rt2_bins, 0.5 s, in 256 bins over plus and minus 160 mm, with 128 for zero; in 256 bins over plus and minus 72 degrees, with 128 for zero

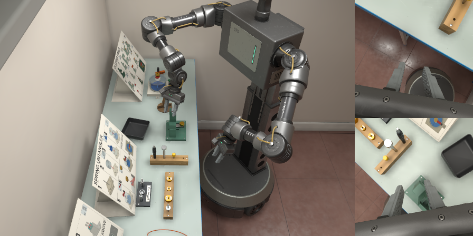R 491 -83 226, 29 14 -95, 41 -91 0, 42. L 389 204 94, 34 -9 -94, -27 -96 0, 36. Base. Camera 1102 979 1404, -37 -60 -71, -85 52 1

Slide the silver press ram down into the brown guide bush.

0 182 198 86 128 127 101 151 128 128 128 128 128 128 173 128 128 128
